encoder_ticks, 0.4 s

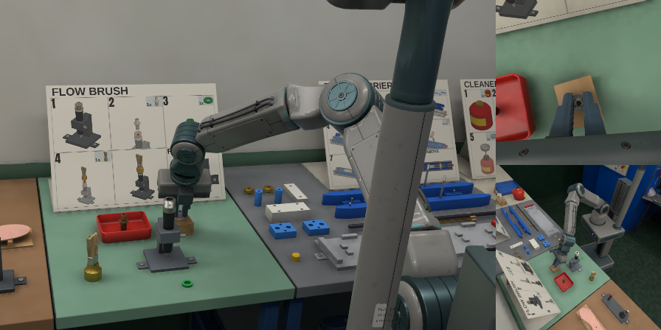R joints -9 51 45 84 -67 50 -107, 629 358 50, 43 4 -90, 10 -100 0, 11. Torso joints 489. Base. Camera -717 408 730, 91 -13 -38, -11 -99 8
1948,2632,2563,3007,1282,2616,833,11,489,0,0,2048

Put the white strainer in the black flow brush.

1952,2621,2572,3002,1296,2628,819,7,489,0,0,2048
